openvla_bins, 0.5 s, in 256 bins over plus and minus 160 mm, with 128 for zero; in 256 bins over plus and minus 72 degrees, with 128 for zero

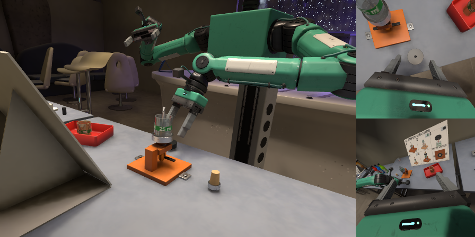R -155 -318 887, -16 59 -79, -94 14 30, 110. L -12 30 665, -47 88 -1, -53 -26 81, 78. Camera 275, 6 -96 -28

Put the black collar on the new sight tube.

128 128 128 128 128 128 255 120 151 129 128 129 129 168
